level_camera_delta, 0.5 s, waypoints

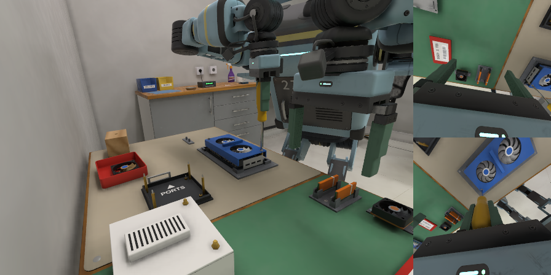R 142 100 537, 2 100 0, -1 0 100, 27. L 181 136 297, 0 100 0, -46 0 89, 110. Base. Camera 274, -2 32 95, 100 6 0

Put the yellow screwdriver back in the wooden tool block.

R500494500500491500473 L500500499500500500500 B499500500
